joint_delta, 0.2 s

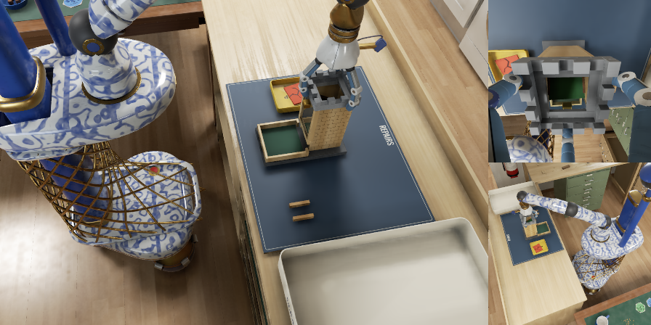R joints 1 48 -49 59 30 84 80, 574 -253 1056, -3 -7 -100, -52 -85 8, 107, tips 0 -70 146, 55 30 147, -47 23 147. Torso joints 533. Base. Camera 249 -862 1769, 11 53 -84, 98 -20 1

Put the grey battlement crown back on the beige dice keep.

R510501507494508509497485t502522502i479478498m508494499 B500500500
